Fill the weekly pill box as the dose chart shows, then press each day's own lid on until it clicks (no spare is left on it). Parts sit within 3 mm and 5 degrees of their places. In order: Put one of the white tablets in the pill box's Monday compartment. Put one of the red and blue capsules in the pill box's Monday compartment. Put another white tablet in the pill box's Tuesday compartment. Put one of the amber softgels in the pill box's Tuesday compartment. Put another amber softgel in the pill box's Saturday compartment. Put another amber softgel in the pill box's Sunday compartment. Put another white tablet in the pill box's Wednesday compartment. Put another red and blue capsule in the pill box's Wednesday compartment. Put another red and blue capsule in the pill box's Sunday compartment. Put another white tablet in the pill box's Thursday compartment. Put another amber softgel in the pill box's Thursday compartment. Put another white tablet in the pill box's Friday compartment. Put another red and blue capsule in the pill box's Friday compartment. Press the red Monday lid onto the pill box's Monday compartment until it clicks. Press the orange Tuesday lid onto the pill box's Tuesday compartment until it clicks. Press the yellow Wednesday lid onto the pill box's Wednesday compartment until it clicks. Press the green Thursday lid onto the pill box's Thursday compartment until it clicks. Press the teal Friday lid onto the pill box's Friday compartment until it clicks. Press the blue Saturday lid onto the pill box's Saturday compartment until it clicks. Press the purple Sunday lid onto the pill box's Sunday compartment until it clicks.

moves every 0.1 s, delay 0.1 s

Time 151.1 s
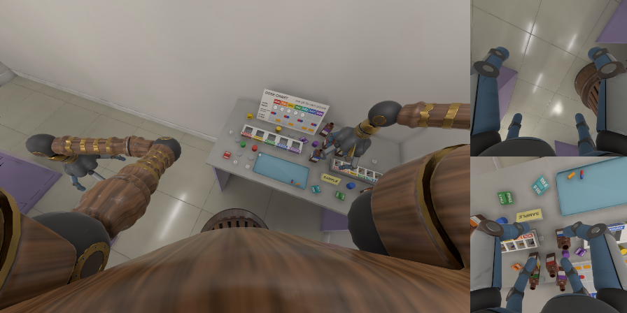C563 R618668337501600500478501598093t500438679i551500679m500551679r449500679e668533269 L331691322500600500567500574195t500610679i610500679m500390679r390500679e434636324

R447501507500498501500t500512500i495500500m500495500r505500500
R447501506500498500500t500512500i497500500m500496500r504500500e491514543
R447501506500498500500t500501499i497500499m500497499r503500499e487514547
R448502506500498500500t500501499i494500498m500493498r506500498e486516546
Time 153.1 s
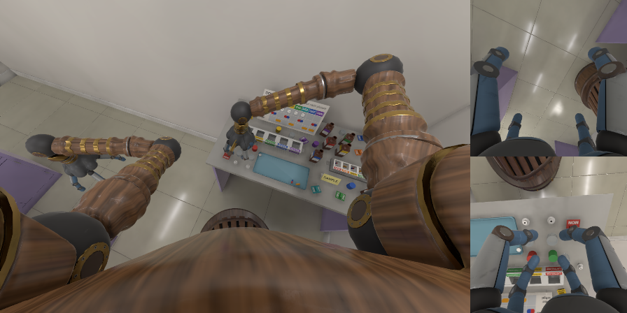C564 R505685353501600499465501594066t500457679i543500679m500543678r458500678e605576353 L332691321500600500567500574195t500610679i610500679m500390679r390500679e435636324

R463510504e464513509
R476509502
R489506501
R497502500
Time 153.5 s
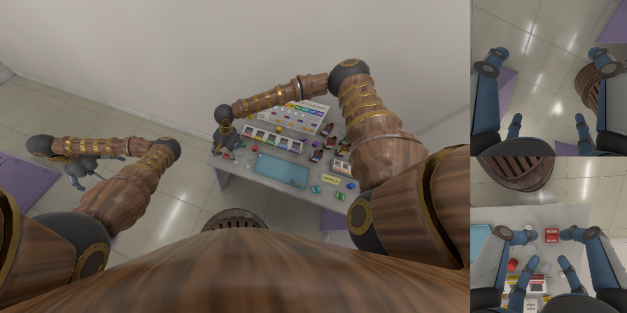C564 R491690354501600499464501593066t500457679i543500679m500543678r458500678e589582357 L332692321500600500567500574195t500610679i610500679m500390679r390500679e435636324

hold
R501499499
R501499499500499500500
hold
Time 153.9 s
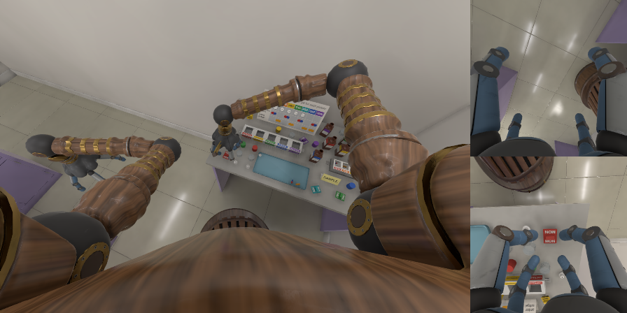C564 R490690355500600500463500593066t500457679i543500679m500543678r458500678e588582357 L332692321500600500567500574195t500610679i610500679m500390679r390500679e435636324

R501500499500500500500
hold
hold
R502500500
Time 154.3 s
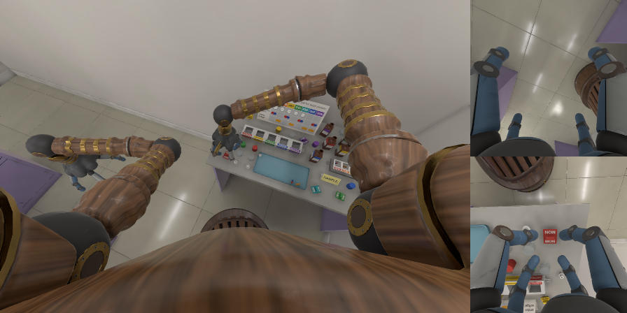C564 R490690354500600500463500593066t500457679i543500679m500543678r458500678e588583357 L332692321500600500567500574195t500610679i610500679m500390679r390500679e435636324

R503500500
R502500499
hold
hold
hold
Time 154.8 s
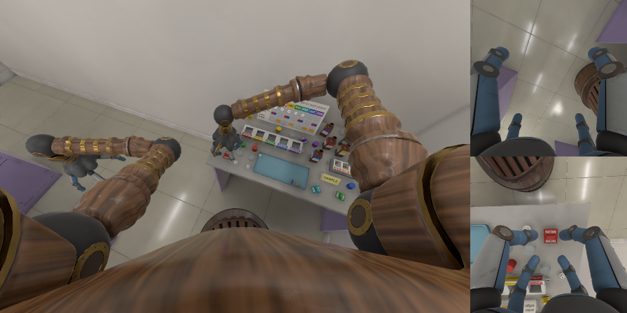C564 R491690355500600500463500593066t500457679i543500679m500543678r458500678e588583357 L332692321500600500567500574195t500610679i610500679m500390679r390500679e435636324

R501504500t500506500i495500500m500495500r505500500
R500509501t500512500i489500500m500490500r510500500
R499512501500499500500t500512500i488500500m500489500r511500500
R499511501t500511500i488500500m500489500r511500500
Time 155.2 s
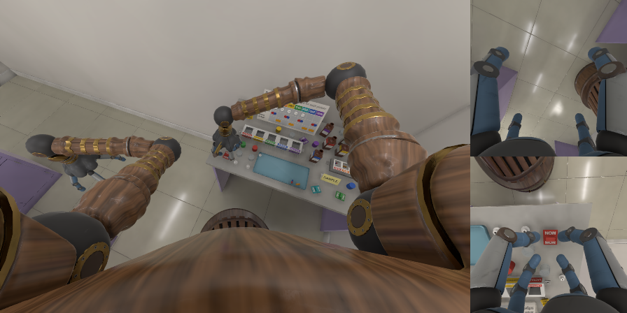C564 R491693355500600499463501593052t500466679i536500679m500537679r464500679e588584357 L332692321500600500567500574195t500610679i610500679m500390679r390500679e435636324

R500510500t500506500i495500500m500494500r505500500
R500509500t500504500i495500500m500495500r505500500e497504500
R500508500t500502499i498500499m500499499r501500499e497504500
R501507500t500505498i493500498m500495498r506500498e498503500
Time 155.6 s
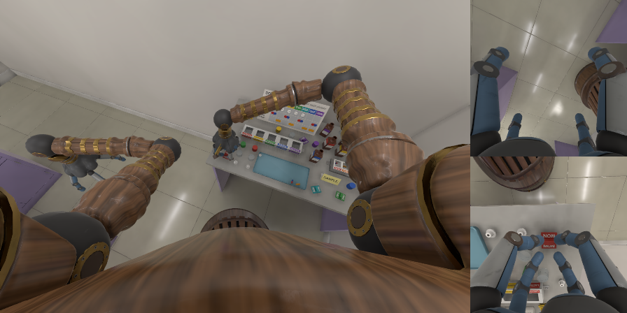C564 R490698356500600499462501593035t500474679i528500679m500528679r471500679e586587357 L332692321500600500567500574195t500610679i610500679m500390679r390500679e435636324

R501507499t500500499i498500500m500498500r502500500
R501507499t500501500i498500500m500499500r501500500
R501509498t500503499i495500498m500495498r504500498
R501509499t500500501i499500501m500500501r501500501
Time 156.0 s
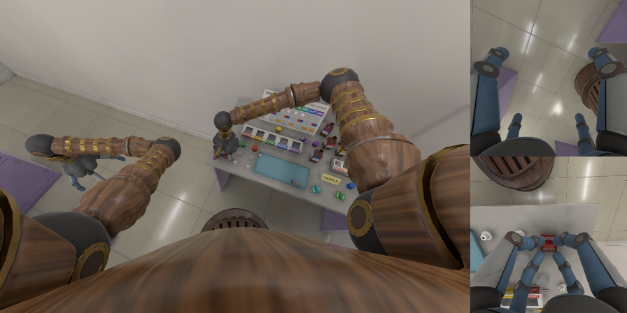C564 R490701356500600499462501593031t500476678i525500678m500526678r474500678e585588356 L332692321500600500567500574195t500610679i610500679m500390679r390500679e435636324

R501505499t500503501i497500501m500498501r502500501
R501502499i498500502m500499502r501500502
R501503499t500503501i497500501m500497501r503500501
Rt500504500i499500500m500496500r504500500
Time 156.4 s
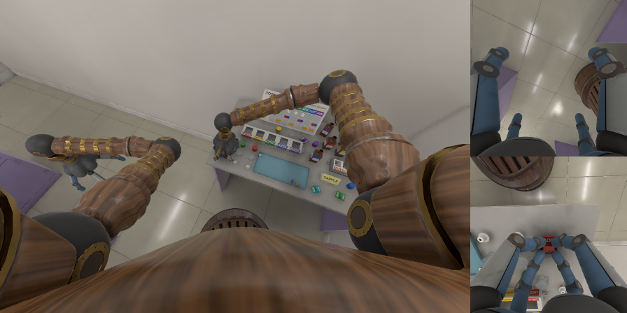C563 R490702356500600500462500593025t500479679i521500679m499524679r477500679e585590356 L332692321500600500567500574195t500610679i610500679m500390679r390500679e435636324

R502505499t500501500i501500500m501495500r505500500
Rt500499500m501495500r501500500
Rt500501499i498500499m500499499r501500499
Rt500505497i493501497m500496497r505501497
R502501498t500508497i489501495m500493496r509501496
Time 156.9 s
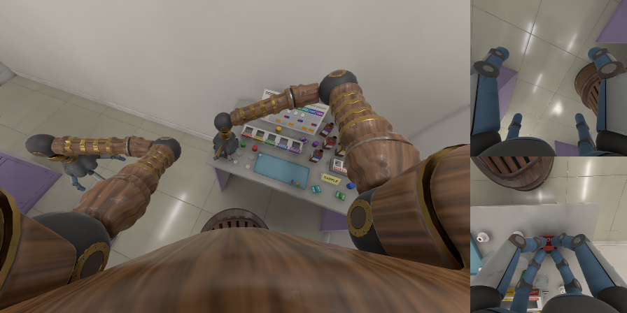C563 R490702356500600500462500593020t500480679i521499679m500520679r479500679e585590356 L332692322500600500567500574195t500610679i610500679m500390679r390500679e435636324

R501495499t500508497m500491496r510500496
R501486499r509499496
R501480499r509498495
R501482499e503489502
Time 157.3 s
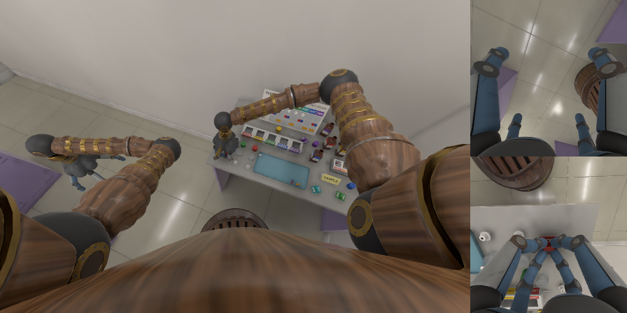C564 R490700355500600499462501593017t500482678i519500678m499519678r481501678e586589356 L332692321500600500567500574195t500610679i610500679m500390679r390500679e435636324

R501486499e500491502
R501493499e500495501
hold
hold
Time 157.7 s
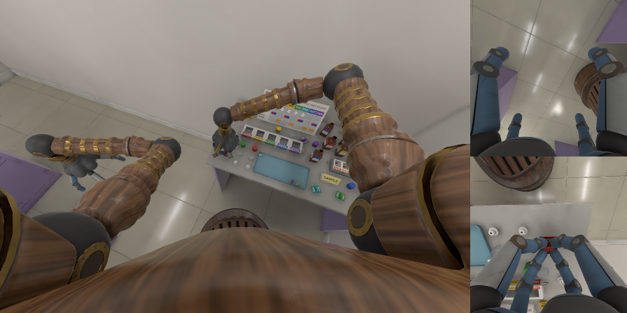C564 R490694356500600500462500593017t500482678i519500678m499519678r481501678e587585357 L332692321500600500567500574195t500610679i610500679m500390679r390500679e435636324

R501499499
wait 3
R500499500
Rr509497496
R501499499
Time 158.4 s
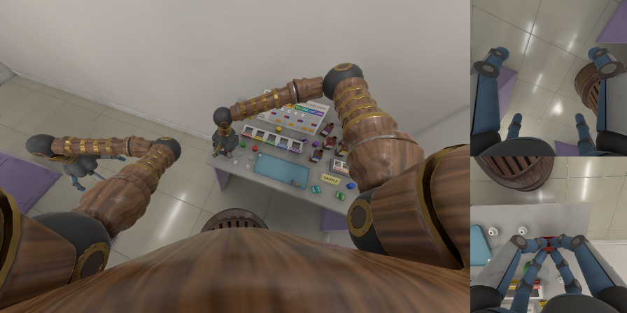C564 R490694356500600499462501593017t500482678i519500678m499519678r481501678e586585357 L332692321500600500567500574195t500610679i610500679m500390679r390500679e435636324

hold
hold
R510496498
R520493497
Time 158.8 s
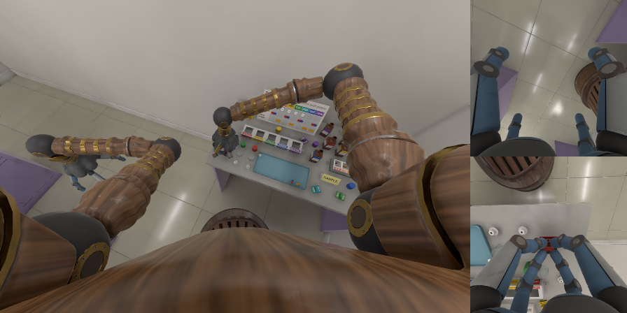C564 R490694356500600499462501593017t500482679i518500678m499519678r480501679e586585357 L332692321500600500567500574195t500610679i610500679m500390679r390500679e435636324

R532490496e530489494
R542487495e538484491
R548485494e544482487
R550484494e547482483
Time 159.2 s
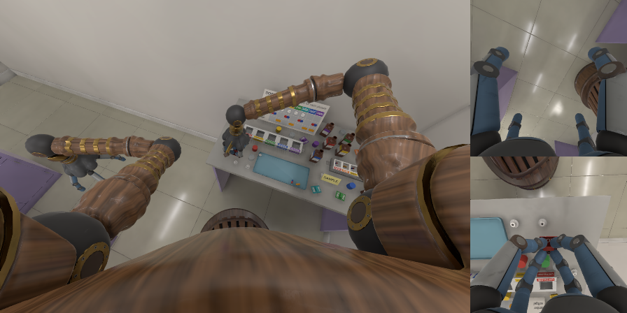C564 R505689354500600500462500593017t500482679i518500678m499519678r480501679e599580354 L332692321500600500567500574195t500610679i610500679m500390679r390500679e435636324

R551485494e546483480
R551486494i492502496m501492496r510496495e545479478
R551487494e542479476
R550487494e542479473
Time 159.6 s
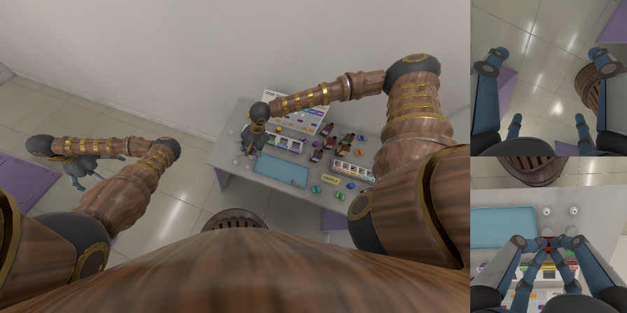C564 R527683352500600500462500593017t500482679i518500678m499519678r480500679e620571345 L332692321500600500567500574195t500610679i610500679m500390679r390500679e434636324

R551488494e541478470
R551488495e537477469
R551489494e535479466
R550489494e535479463
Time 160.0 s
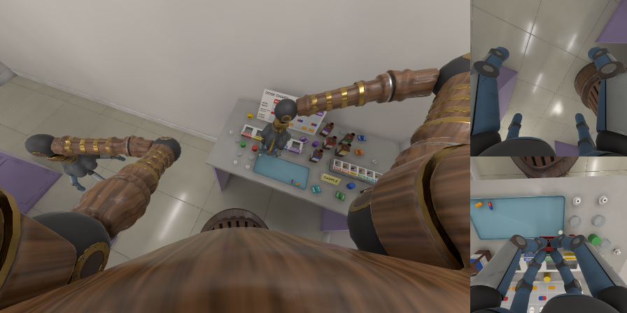C564 R549678350500600500462500593017t500482679i518500678m499519678r480500679e638561332 L332691321500600500567500574195t500610679i610500679m500390679r390500679e434636324

R551490494e531478462
R551490494e529475461
R551491494e526476460
R551491494e522479460
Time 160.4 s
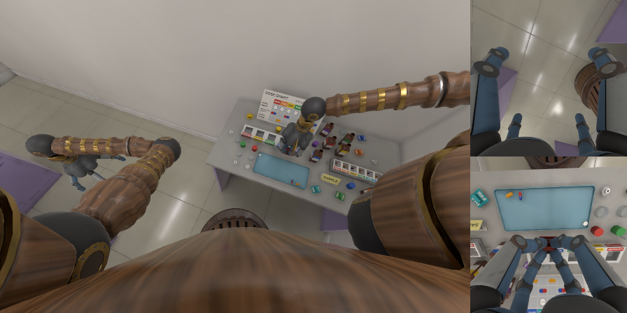C563 R572674348500600500462500593017t500482679i518500678m499519678r480500679e653552314 L332692321500600500567500574195t500610679i610500679m500390679r390500679e434636324

R551492494e519481460
R551492494e516480461
R551493494e513482463
R551494494e511484464
